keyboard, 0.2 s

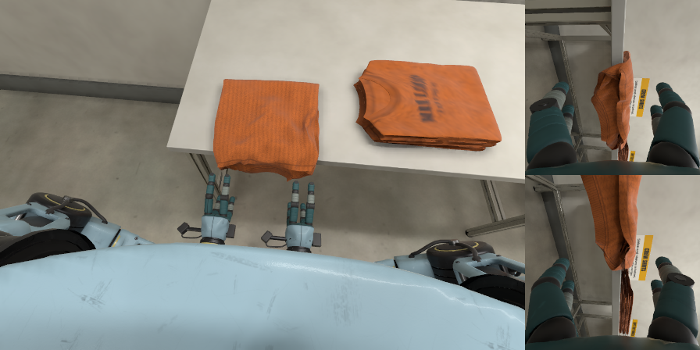R 99 607 203, 9 9 99, 1 -100 9, 112, tips 18 -66 131, 19 66 131, -19 66 131, -19 -66 131. L -106 608 224, 10 9 99, 1 -100 9, 112, tips 19 67 131, 19 -66 131, -19 -66 131, -19 66 131. Base. Head 6 66. Camera 1392, 0 91 41, 100 0 0

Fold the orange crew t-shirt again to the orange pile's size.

R> d3 r1 w1 x14 thumb 0 13 0 index 0 -12 0 middle 0 -12 0 ring 0 13 0 L> d4 r1 w1 x13 thumb 0 -11 -1 index 0 13 0 middle 0 12 0 ring 0 -12 -1
